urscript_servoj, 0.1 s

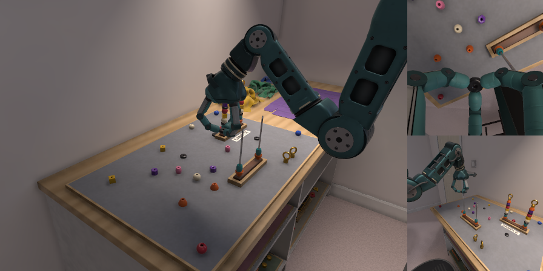R joints 2 2 132 21 -98 157, 403 27 183, 0 1 -100, -87 -50 -1, 18, tips 0 -18 136, 15 8 136, -14 8 136. Torso joints 763. Base. Camera 45 607 510, 53 -73 -44, -80 -59 2
servoj([0.0407, 0.0372, 2.2978, 0.3614, -1.7040, 2.7458])
rq_move(224)
set_thumb([0.000, -0.018, 0.136])
set_index([0.015, 0.008, 0.136])
set_middle([-0.014, 0.008, 0.136])
set_torso([0.763])
set_base([0.000, 0.000, 0.0000])

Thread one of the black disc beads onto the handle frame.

servoj([0.1948, 0.0484, 2.4016, 0.4189, -1.8373, 2.7238])
rq_move(250)
set_thumb([0.000, -0.016, 0.135])
set_index([0.011, 0.006, 0.134])
set_middle([-0.011, 0.006, 0.134])
set_base([0.000, 0.000, -0.0001])
